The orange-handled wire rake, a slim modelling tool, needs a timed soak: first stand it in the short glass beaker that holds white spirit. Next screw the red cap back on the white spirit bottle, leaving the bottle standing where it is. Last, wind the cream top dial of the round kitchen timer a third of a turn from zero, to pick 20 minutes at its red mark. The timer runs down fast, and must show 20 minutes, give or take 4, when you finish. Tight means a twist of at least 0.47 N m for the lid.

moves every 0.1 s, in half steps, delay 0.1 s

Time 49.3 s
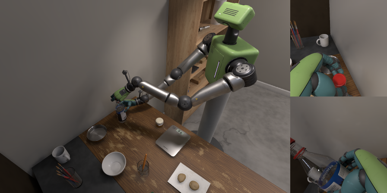C542 R443725462449507414414500551061t515508625i521584625m504584625r488583621l472583609e556683517 L439687461458579545573500568027t515475624i524434625m506431626r490457556l478458550e553669418

L504498506494500495500
L504502506
L503504503e500498496
L501508503
L500510500
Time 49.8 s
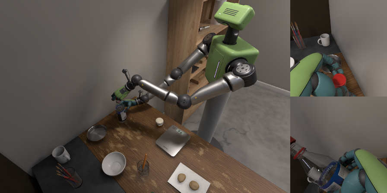C542 R443725462449507414414500552061t515508625i521584625m504584625r488583621l472583609e556683517 L440687462461582542573500568027t515475624i524434625m506431625r490457556l478458550e552667419

L500512500
L500514500t501482495i499507498
L500498500t501479494i499508497m500511496
hold
hold
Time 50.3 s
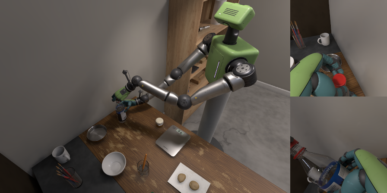C542 R443726463449507414414500552061t515508625i521584625m504584625r488583621l472583609e556683517 L440689462461582541573500568027t515475624i523434625m506431625r490457556l478458550e552668419

L500502500i499507498
hold
hold
L501498498t500483496i499505499m500510497
hold
